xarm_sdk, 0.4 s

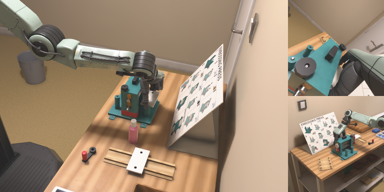R 723 191 91, 9 2 -100, -1 100 1, 69, tips 20 -3 149, 19 116 151, 8 54 76, -14 52 67. Camera 938 -666 774, -22 76 -61, 95 31 5
arm.set_servo_cartesian([722.5, 191.3, 90.9, 179.2, 5.0, -179.4])
arm.set_gripper_position(507)
arm.move_thumb(19.9, -2.8, 149.2)
arm.move_index(19.5, 116.4, 150.9)
arm.move_middle(7.8, 53.7, 75.7)
arm.move_ring(-14.2, 51.5, 67.1)

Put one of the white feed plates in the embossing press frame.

arm.set_servo_cartesian([722.3, 191.3, 89.2, 179.2, 5.0, -179.5])
arm.set_gripper_position(400)
arm.move_thumb(19.9, -0.8, 149.2)
arm.move_index(19.5, 114.4, 150.9)
arm.move_middle(7.8, 53.0, 76.3)
arm.move_ring(-14.2, 51.6, 67.0)
